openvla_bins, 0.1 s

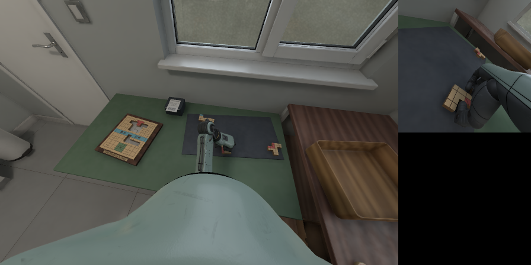R 159 96 862, 0 57 82, 100 1 -1, 19, tips 23 29 128, 23 83 130, 8 52 89, -13 49 80. Base. Camera 780, 0 -57 -82

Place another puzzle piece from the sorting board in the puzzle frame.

128 129 129 128 128 128 43 128 128 128 128 128 128 128 128 128 128 128 128 128 128 128
